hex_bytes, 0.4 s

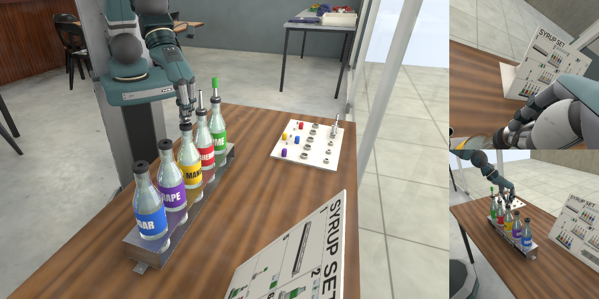R -92 249 552, 0 100 0, 47 0 -88, 0, tips 15 38 124, 24 51 125, 6 56 125. Base. Camera 506, 0 54 84, 100 1 0

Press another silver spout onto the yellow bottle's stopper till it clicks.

80F7FD837800800800FFF800800800800800800800800800800800800
